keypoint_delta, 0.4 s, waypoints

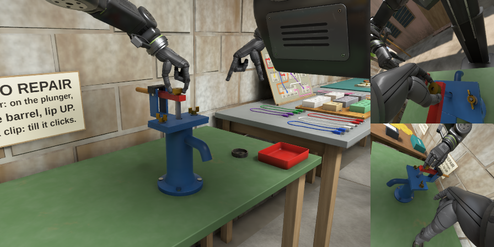R 176 102 860, 0 100 0, -99 0 13, 60, tips 12 -10 103, 13 88 104, 5 36 62, -8 34 55, -18 33 50. L -24 122 785, 0 100 1, -99 0 12, 15, tips 13 -21 104, 13 -58 105, 6 -38 53, -8 -36 47, -18 -35 43. Base. Camera 414, -1 27 96, 100 2 0

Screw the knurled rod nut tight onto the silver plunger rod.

R500500500504500499495500500t500500500i500500500m500500500r500500499l499500499 L501500501494501489504501510t500504500i500495500m500500500r500501500l500500500 B500500500
